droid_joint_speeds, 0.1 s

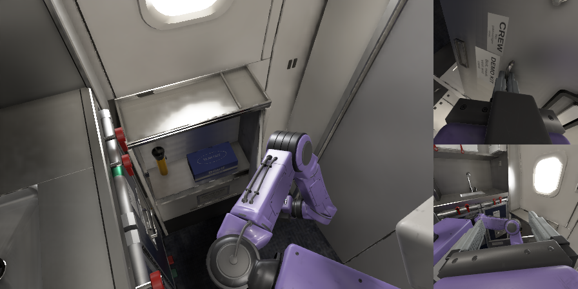R joints 154 53 55 113 45 -60 108, 364 -22 731, -18 98 -7, 97 19 15, 94. L joints 97 -2 27 94 65 112 60, 371 252 151, -12 89 -43, -13 42 90, 8. Torso joints 564. Camera -65 223 1131, 52 23 -83, 41 -91 0

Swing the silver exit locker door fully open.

[0.00, 0.00, 0.00, 0.00, 0.00, 0.00, 0.00, 0.00, -0.19, -0.18, 0.09, -0.78, 0.30, 0.32, -0.34, 1.00, 0.000]
